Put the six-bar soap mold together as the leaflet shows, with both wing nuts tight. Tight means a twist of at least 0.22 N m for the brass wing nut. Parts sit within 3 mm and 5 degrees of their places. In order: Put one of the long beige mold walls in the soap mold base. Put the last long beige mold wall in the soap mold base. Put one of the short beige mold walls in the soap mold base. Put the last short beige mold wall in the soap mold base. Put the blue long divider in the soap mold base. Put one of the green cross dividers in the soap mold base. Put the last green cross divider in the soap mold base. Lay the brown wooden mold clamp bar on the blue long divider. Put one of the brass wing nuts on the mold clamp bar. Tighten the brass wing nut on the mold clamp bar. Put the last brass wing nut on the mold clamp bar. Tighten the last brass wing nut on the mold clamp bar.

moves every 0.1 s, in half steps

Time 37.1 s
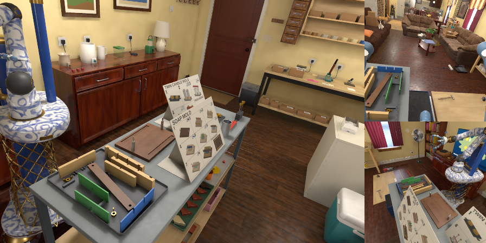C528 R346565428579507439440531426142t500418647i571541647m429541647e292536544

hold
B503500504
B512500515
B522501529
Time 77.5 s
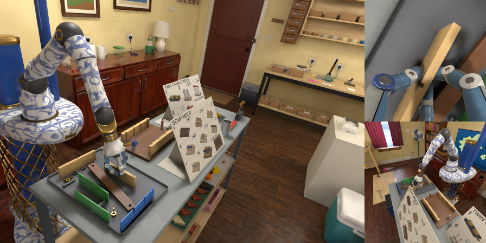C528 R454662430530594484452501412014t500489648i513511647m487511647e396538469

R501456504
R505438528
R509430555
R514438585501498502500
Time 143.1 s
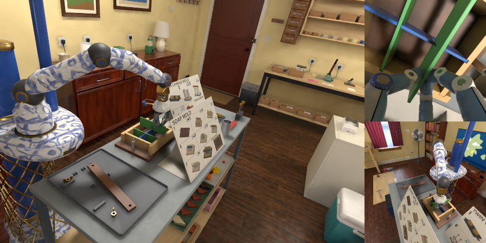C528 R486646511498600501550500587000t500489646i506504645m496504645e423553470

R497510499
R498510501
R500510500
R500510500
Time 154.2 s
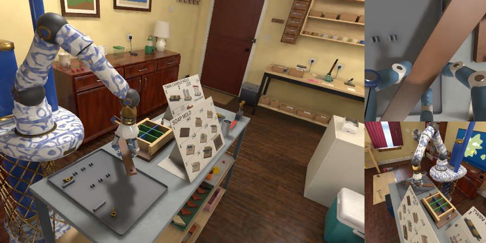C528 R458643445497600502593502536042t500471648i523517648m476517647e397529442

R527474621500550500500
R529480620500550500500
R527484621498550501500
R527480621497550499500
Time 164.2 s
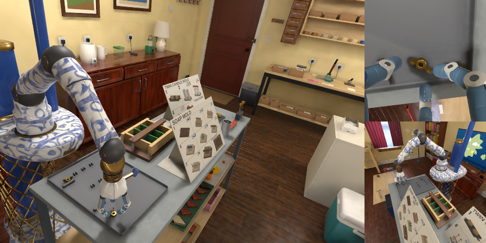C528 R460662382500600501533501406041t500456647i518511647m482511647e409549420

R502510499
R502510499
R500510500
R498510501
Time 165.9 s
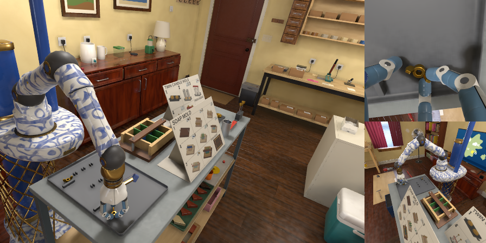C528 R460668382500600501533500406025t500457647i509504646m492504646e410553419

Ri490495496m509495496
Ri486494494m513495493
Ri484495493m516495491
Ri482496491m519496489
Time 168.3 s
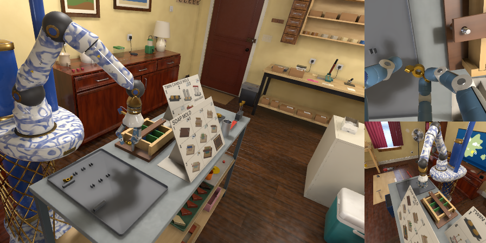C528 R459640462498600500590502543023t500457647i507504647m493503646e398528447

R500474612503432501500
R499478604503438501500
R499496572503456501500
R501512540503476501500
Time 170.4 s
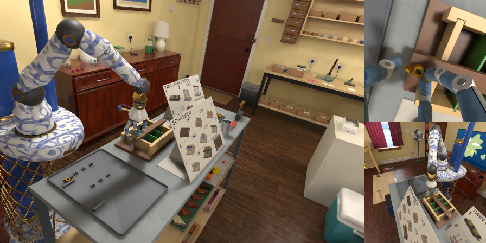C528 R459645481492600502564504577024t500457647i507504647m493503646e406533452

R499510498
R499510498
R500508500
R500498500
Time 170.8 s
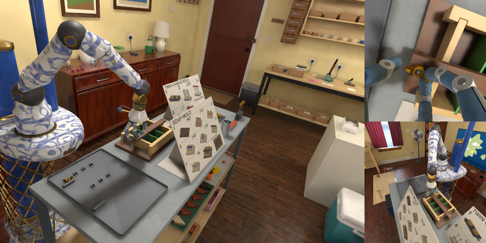C528 R459647481493600501564504577024t500457647i507504647m494504646e407534452

Ri495498497m504498498
Ri492496494m506497496
Ri490496493m508496494
Ri487496492m512495492
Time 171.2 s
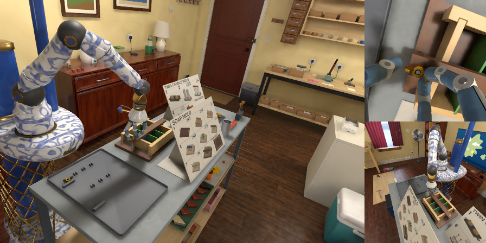C528 R459647481493600501564504577024t500457647i508503646m493502645e407534452

Ri484496490m515495491
R499498498500504500500i481496489m518495490
R500498496498522501500
R502498495498546501500
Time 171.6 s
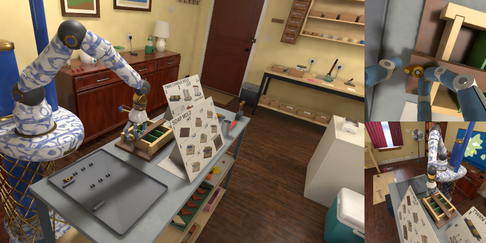C528 R459647481492600502572504569023t500457647i508503645m493502645e407534452

R503498492500570500500i495499499m504500499
R503498490502588499500i491499497m506500498
R502498488500596500500i487499495m509500496
R500500489500598500500i482499491m511498494
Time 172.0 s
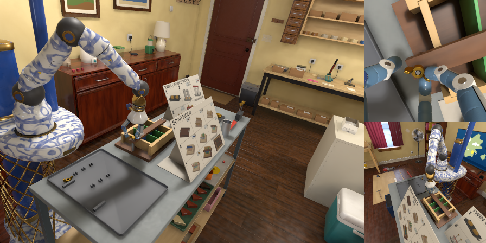C528 R460647479495600506599504510024t500457647i509503647m493503646e405532455

R498500490500598500500i479498489m514497492
R497500488500598500500i478500488m516496490
R496500489500598500500
R493500492500596500500
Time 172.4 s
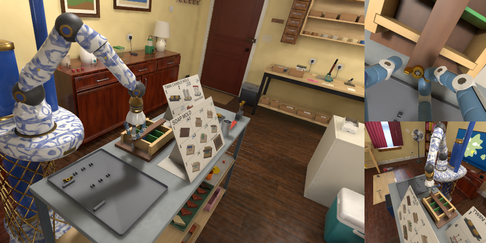C528 R460647478501600508580504440023t500457647i507503646m493503645e402529459

R491500493500596500500
R491498493499596498500
R490498496499596498500
R488500498500596500500
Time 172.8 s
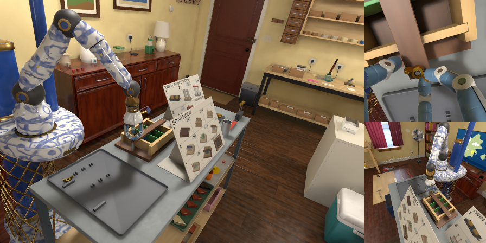C528 R458647476506600506519504402024t500457647i507503646m493503645e398527465

R490500502500596500500
R490498502500596500500
R491500504500596500500
R491500506500590500500
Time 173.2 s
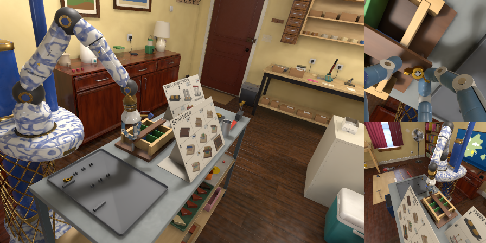C528 R456647477508600501449505414024t500457647i507503646m493503645e395526473

R494498507500572500500
R496498506498552501500i494498497m506498498
R497500503498528501500i492497495m509496496
R499500503i489496493m512495494
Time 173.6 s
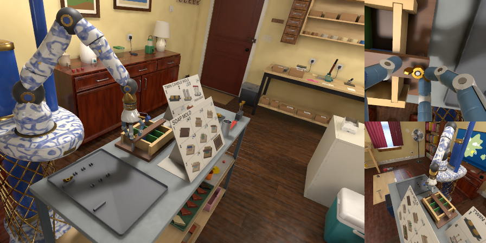C528 R455647477507600498423504436024t500457647i508503646m493503646e393526478

Ri485496491m515494492
Ri482496489m517494490
Ri501504498m498503498
Ri507507500m493506500
Ri507507500m493506500
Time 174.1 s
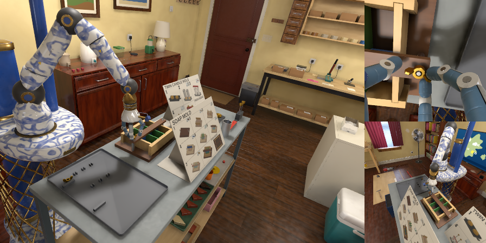C528 R455647478507600497424504435029t500457647i512506645m490506645e394526478

R500498500i507506499m492505499
Ri508505500m491504501
Ri505502501m494502501
Ri502501502m497501502
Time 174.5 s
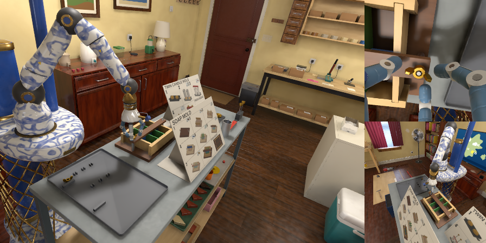C528 R455647478507600497424504435042t500456647i519511646m481510646e394526478

hold
hold
Ri499499500
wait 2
R500494500
R500486500
R500478500504500509500
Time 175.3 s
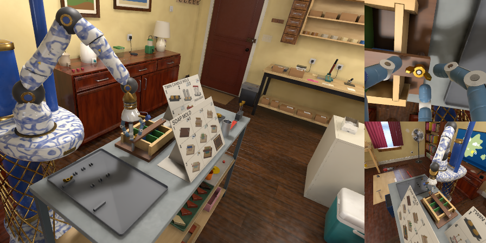C528 R455646478507600497424504435041t500456647i518510646m482510646e393526478

R502476499506496515500
R505486502504476511500
R504494509500452506500
R503498512499422503500
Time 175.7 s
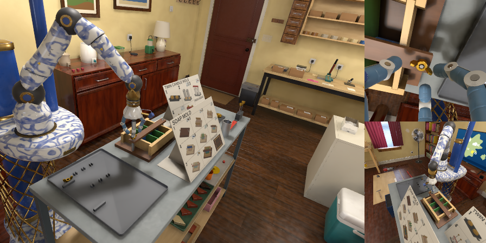C528 R456642479499600500437500422041t500456647i518510646m482510646e394526476

R500500511500400500500
R499500509500392500500
R499498507500390500500
R500498506500388500500
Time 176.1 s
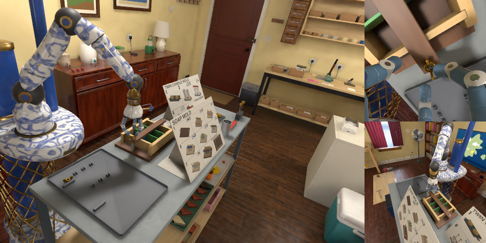C528 R456642481500600499512499401041t500456647i518510646m482510646e395526472

R499498503501388502500
R497498499501388502500
R496500495500390500500
R494500491500390500500
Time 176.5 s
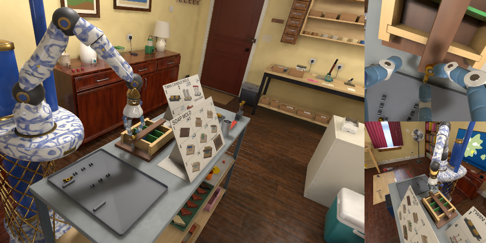C528 R455642481500600499583499444041t500456647i518510646m482510646e396526467

R496500489501388502500
R498500490501388502500
R501500491500390500500
R503500490500390500500
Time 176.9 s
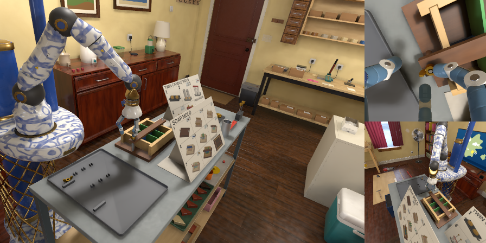C528 R455642478501600499596500526041t500456647i518510646m482510646e396526460

R505500491500388500500
R506500493500388500500
R506500493500390500500
R509500494501390502500
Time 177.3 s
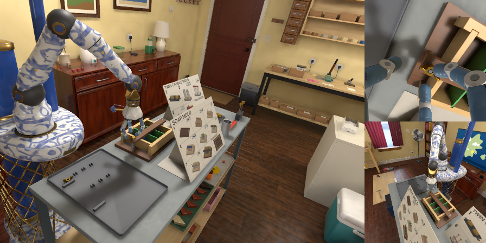C528 R456642477501600500543500590041t500456647i518510646m482510646e397527454

R510500498500390500500
R509500501500388500500
R508498503500388500500e515518462
R508500503500388500500
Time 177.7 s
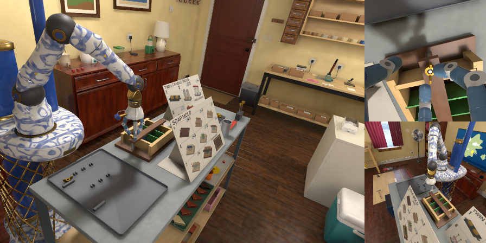C528 R458642477500600501461500592041t500456647i518510646m482510646e400530446

R509500505500390500500
R507500508500390500500
R505502507500392500500
R502508506502412499500
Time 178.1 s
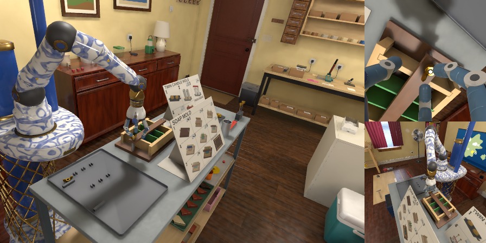C528 R460642478500600500409500541041t500456647i518510646m482510646e404535439

R500514506502438499500
R500520504500464500500
R500520500
R499514498500522500500
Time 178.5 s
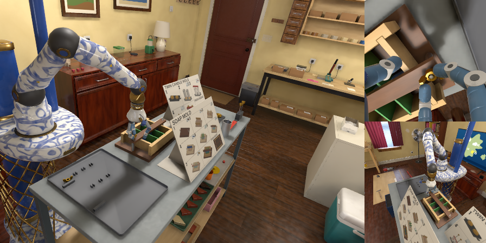C528 R460646479499600501400499501041t500456647i518510646m482510646e407539436

R499506496500556500500
R497500493499584498500
R494500491499604498500
R493500492500612500500i499502501
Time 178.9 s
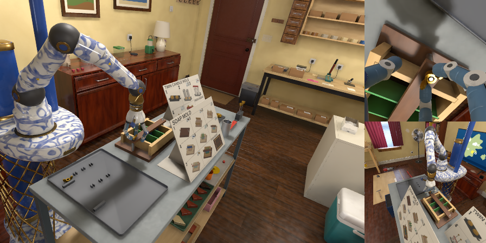C528 R459647477501600501418500557042t500456647i519509646m481511647e405535441

R493500494500612500500i499503501m502498500
R491500495500612500500i498505502m503497500
R490498497500612500500i498505501m503496500
R491500499500612500500i497504500m503495499
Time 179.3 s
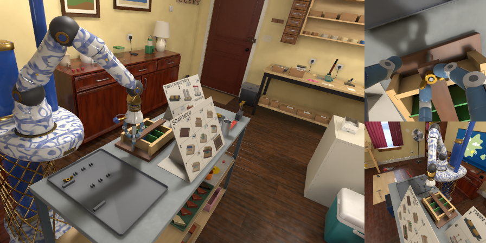C528 R457647476501600500489500599042t500456647i518512648m482510647e402531449

R490500502500612500500i498502499m503496498
R491500504501614502500i498500497m502497497
R491500506501614502500
R494498507500612500500
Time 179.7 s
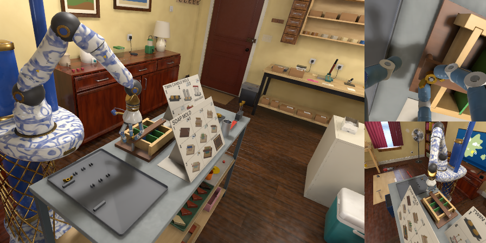C528 R455647477500600500569500572040t500456647i517512646m483508646e400528456

R494498507500612500500
R495498509500612500500
R497498510500612500500
R502500510500612500500i502498502m498503502
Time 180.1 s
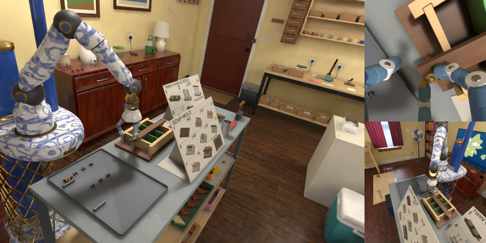C528 R454647479500600500600500495040t500456647i517512645m483509645e398527464

R504500509500612500500i502496503m497505503
R504498509500614500500i501495503m497506504
R505500507500614500500i500498502m498504502
R508500503500612500500i498502501m500499500
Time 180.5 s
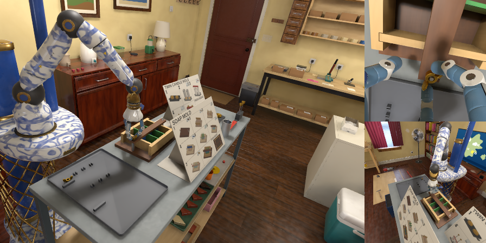C528 R455647481499600500561500420044t500456647i520506648m479516649e398528471

R510500503500612500500i497508499m503494497
R509500501499612498500i496513498m503492496
R508500499499612498500i499517498m504493496
R507500497500612500500i500516497m504494496
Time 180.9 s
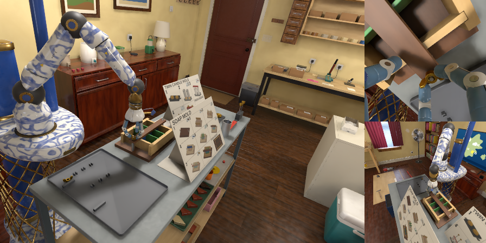C528 R458647482500600500479500402042t500456647i518514647m482509646e398529477

R509500494500612500500i501509497m501499499
R508500493500614500500i500500498m499502501
R505498491500610500500i499488499m498504502
R501498493499588498500i498482501
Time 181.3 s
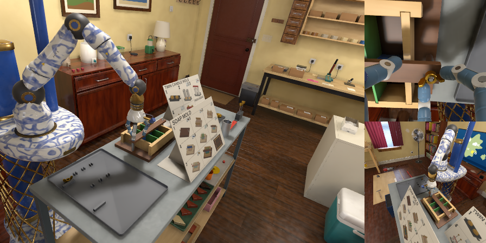C528 R459647480500600501413500452045t500456647i521518645m482509646e398531483

R500496496499560498500i500482501m499503502
R500482500500518500500i498485501
R501468502500484500500i498500501m500501502
R500476500498480501500i497508500m501499500
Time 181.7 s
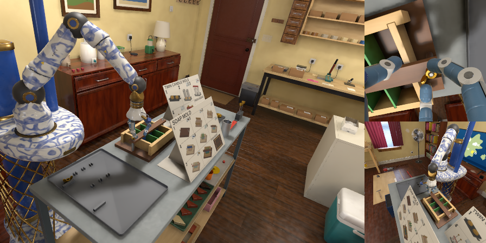C528 R460643480500600501405501469041t500456647i520500647m481512648e396529484

Ri498510500
R500500500m501498499
Ri501503500
R498498501500496500500m500499499
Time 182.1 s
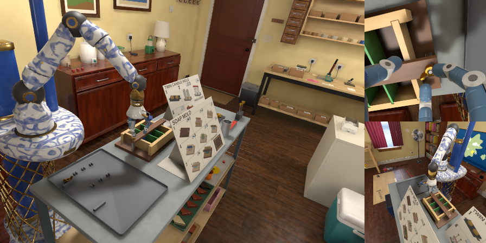C528 R459642480500600500406500466041t500456647i518509647m482511647e396529483

R499500503500476500500
R500500504501452502500
R496500506501422502500
R494500507500398500500
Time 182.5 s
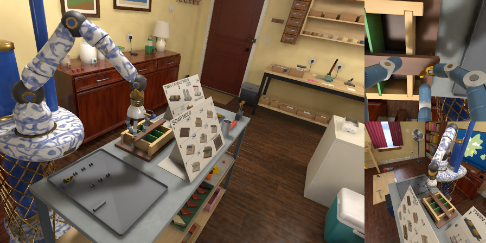C528 R459642481499600500418499442041t500456647i518510647m482510647e396529481

R491498506500390500500
R491498504500388500500
R489500500500388500500
R491500499501388502500
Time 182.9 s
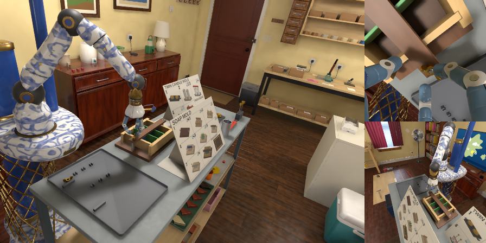C528 R457642482500600499500499400041t500456647i518510647m482510647e395527475

R490500497501388502500
R491500495500388500500
R491500493500388500500
R494498491500388500500
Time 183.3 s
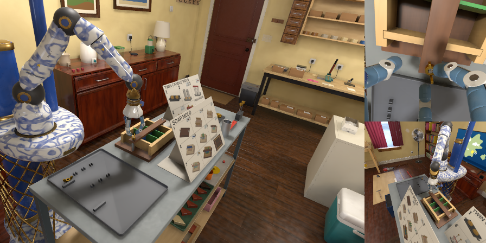C528 R455642481500600499576499435041t500456647i518510647m482510647e395526470

R496500491500388500500
R496500491501388502500
R499500492499388503500
R503500490498388501500
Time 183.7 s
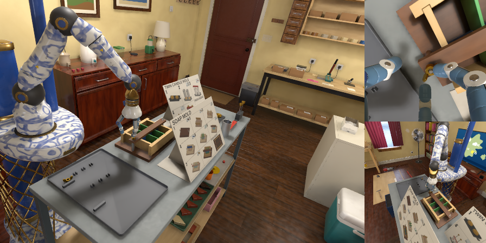C528 R455642479501600499599500515041t500456647i518510647m482510647e395526463

R505500491500388500500
R505500491500388500500
R508498493500386500500
R509498494501386502500
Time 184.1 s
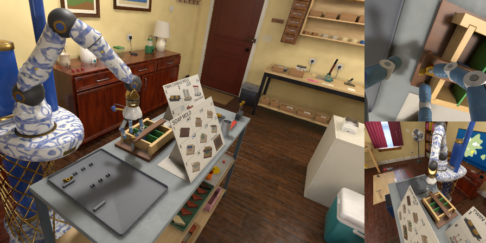C528 R456642477501600500552499585041t500456647i518510647m482510647e397526457

R507500497501388502500
R508500499500388500500
R510500503500388500500
R510500503500388500500
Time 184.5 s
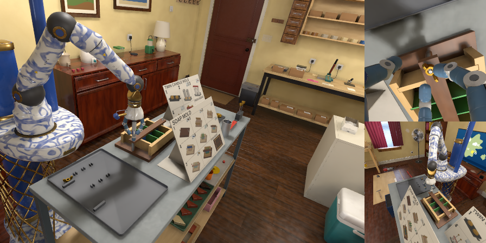C528 R458642476500600500479500598041t500456647i518510647m482510647e400529450

R509500505500388500500
R507500506502388499500
R506500509502388499500
R504500509500388500500
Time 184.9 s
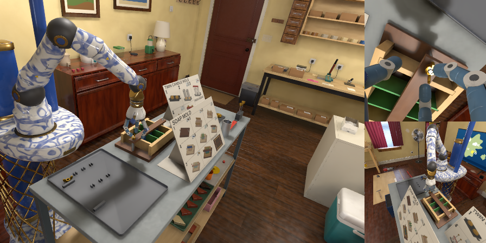C528 R460642478500600501408499538041t500456647i518510647m482510647e403533443

R500500511500388500500
R499502509500392500500
R499508507502412499500
R498514505502436499500
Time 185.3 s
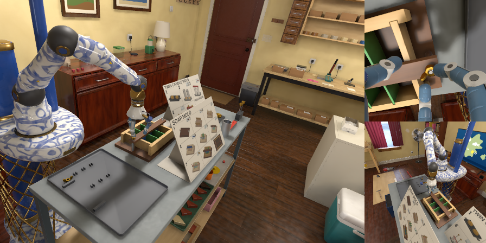C528 R460643480499600501408499462041t500456647i518510647m482510647e406538436

R497520503500464500500
R498520501
R501514497500522500500
R502506495500556500500
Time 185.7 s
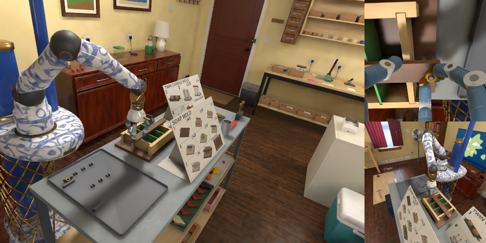C528 R460647480499600500411499453041t500456647i518510647m482510647e408540436

R502500495500584500500
R501500491499604498500
R498500490499612498500i499502500
R496498491500614500500i498503500m501497500
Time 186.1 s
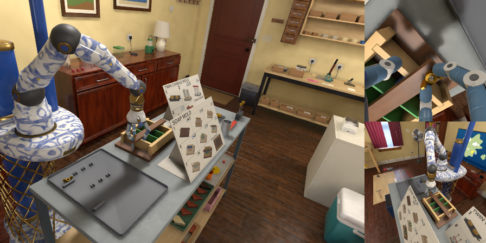C528 R460647478500600501403500525042t500456647i519509647m481512647e406535442

R494500491500614500500i498504500m501496500
R493500492500614500500i497504500
R491500495500614500500i498503500m502495499
R492500497500612500500i499502500m503497498
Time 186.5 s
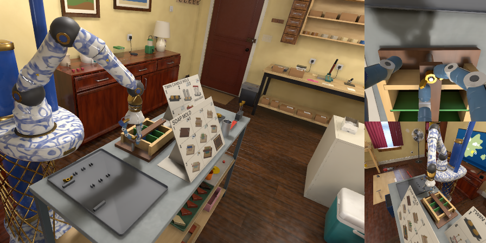C528 R458647477501600501457500590041t500456647i517512647m482509647e403531449

R491498499500612500500i500500499m503498498
R491498499501614502500i501499500m502501498
R490500502501614502500i502497500m502503499
R491500504500614500500m501503499
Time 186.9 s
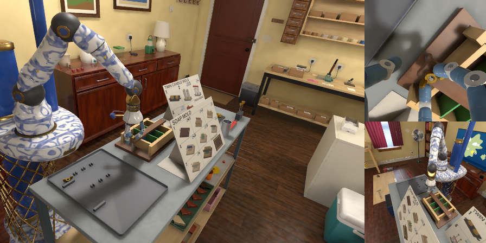C528 R456647477501600501541499591041t500456647i519510646m483510646e400529456

R491498506498614501500i500499500m500503500
R492500507500614500500i498503500m499498501
R496500510500612500500i497505500m499494501
R497500510500612500500i495508500m499491501
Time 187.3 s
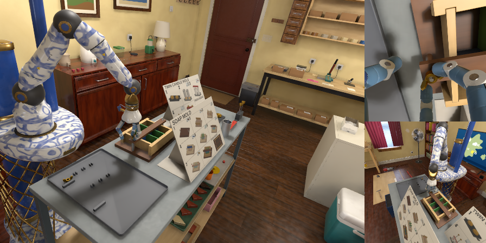C528 R455647479501600500596499527042t500456647i519510646m481512647e398527464

R501500508500614500500i496507500m500490500
R501500508500614500500m501491499
R504500509500614500500i499501500m503496498
R506500509500614500500
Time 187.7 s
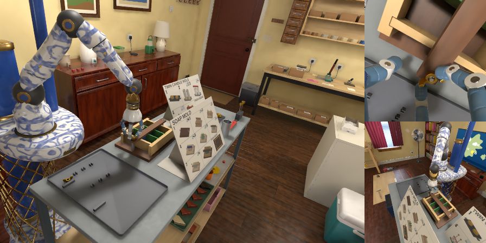C528 R455647480500600499588500453041t500456647i516515647m480504647e398528471

R507500506500614500500
R508500503499612498500i503493500m502511499
R510498503499612498500i504490499m503516498
R509498501500614500500i504489499m502516498
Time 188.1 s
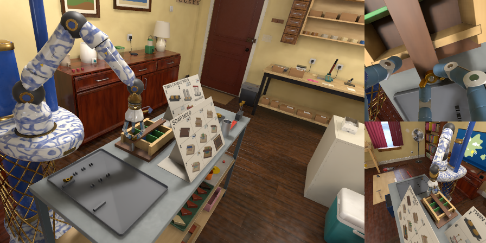C528 R456647482499600499521500402041t500456647i519510647m482510647e398529477

R510500498500614500500i500497499m500506499
R509500496499612498500i497505500m498495501
R508500493499612498500i494514501m498491502
R505500491500610500500i496515501m498486502
